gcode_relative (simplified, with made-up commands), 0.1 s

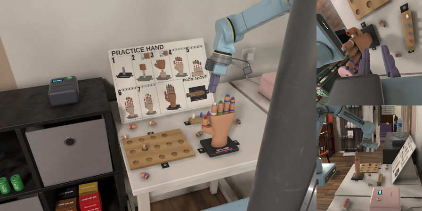R 487 -27 199, -16 29 -94, 95 -22 -23, 24. Base. Camera -216 359 608, 83 -23 -51, -28 -96 -3

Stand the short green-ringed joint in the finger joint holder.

G91 G1 X3.5 Y0.1 Z-21.5 A2.4 B-2.3 C7.9 S24.1
